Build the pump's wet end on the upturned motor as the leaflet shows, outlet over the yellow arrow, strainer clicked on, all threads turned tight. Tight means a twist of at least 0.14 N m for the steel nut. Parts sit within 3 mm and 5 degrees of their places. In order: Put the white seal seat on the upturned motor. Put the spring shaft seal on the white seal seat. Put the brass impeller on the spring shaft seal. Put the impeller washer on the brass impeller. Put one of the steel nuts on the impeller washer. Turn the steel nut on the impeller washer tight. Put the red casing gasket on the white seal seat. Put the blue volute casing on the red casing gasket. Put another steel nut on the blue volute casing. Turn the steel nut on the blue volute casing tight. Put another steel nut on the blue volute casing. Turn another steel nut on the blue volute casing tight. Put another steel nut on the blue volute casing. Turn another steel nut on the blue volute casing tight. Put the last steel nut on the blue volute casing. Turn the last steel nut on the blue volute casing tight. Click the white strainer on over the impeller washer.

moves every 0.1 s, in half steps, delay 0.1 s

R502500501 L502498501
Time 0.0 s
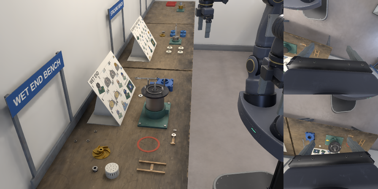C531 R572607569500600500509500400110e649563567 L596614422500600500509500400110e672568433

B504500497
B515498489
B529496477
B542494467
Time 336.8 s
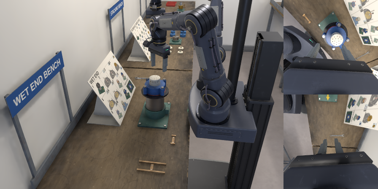C531 R516624635500600499400500503025e593567622 L518645552499600500437499578074e551567485

L529480472
L516488484
hold
hold
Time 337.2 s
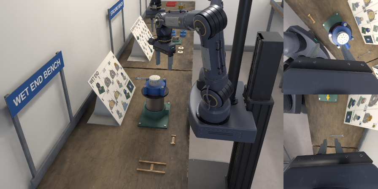C531 R516624635500600500400500503025e593567622 L522641547500600500437500578074e557566479

hold
hold
hold
hold
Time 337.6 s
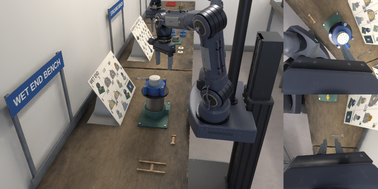C531 R516624635500600500400500503025e593567622 L522641547500600500437500578074e557566479

hold
hold
hold
hold
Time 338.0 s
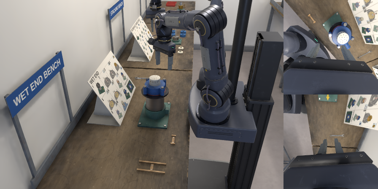C531 R516624635500600500400500503025e593567622 L522641547500600500437500578074e557566479

done
